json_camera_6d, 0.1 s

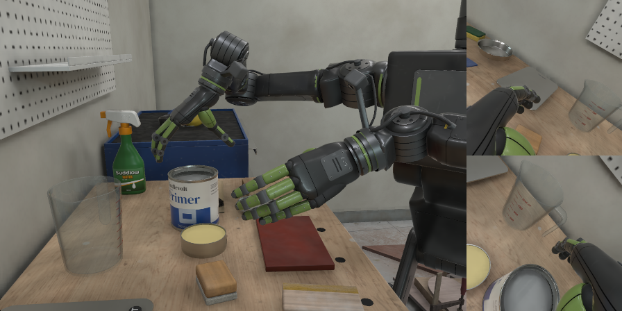R -78 -3 798, 12 93 34, -95 21 -25, 96, tips 14 -31 112, 21 124 112, 4 124 113, -12 125 110, -29 118 91. L 49 45 599, -67 34 66, 62 -23 75, 96, tips 15 23 117, 22 -115 118, 4 -117 119, -13 -116 116, -28 -112 97. Camera 370, -1 -96 -27
{"right": {"position": [-0.078, -0.003, 0.798], "rotation": [0.305, 0.290, -0.907, -0.945, 0.208, -0.251], "gripper": 0.096, "thumb": [0.014, -0.031, 0.112], "index": [0.021, 0.124, 0.112], "middle": [0.004, 0.124, 0.113], "ring": [-0.012, 0.125, 0.110], "little": [-0.029, 0.118, 0.091]}, "left": {"position": [0.049, 0.045, 0.599], "rotation": [-0.411, -0.910, 0.053, 0.617, -0.234, 0.752], "gripper": 0.096, "thumb": [0.015, 0.023, 0.117], "index": [0.022, -0.115, 0.118], "middle": [0.004, -0.117, 0.119], "ring": [-0.013, -0.116, 0.116], "little": [-0.028, -0.112, 0.097]}}

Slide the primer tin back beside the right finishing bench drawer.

{"right": {"position": [-0.079, -0.004, 0.798], "rotation": [0.305, 0.290, -0.907, -0.945, 0.208, -0.251], "gripper": 0.096, "thumb": [0.015, -0.031, 0.112], "index": [0.021, 0.124, 0.112], "middle": [0.004, 0.124, 0.113], "ring": [-0.012, 0.125, 0.110], "little": [-0.029, 0.120, 0.089]}, "left": {"position": [0.073, 0.048, 0.549], "rotation": [-0.470, -0.882, 0.040, 0.531, -0.246, 0.811], "gripper": 0.096, "thumb": [0.015, 0.023, 0.117], "index": [0.022, -0.115, 0.118], "middle": [0.004, -0.118, 0.119], "ring": [-0.013, -0.116, 0.116], "little": [-0.028, -0.113, 0.096]}}
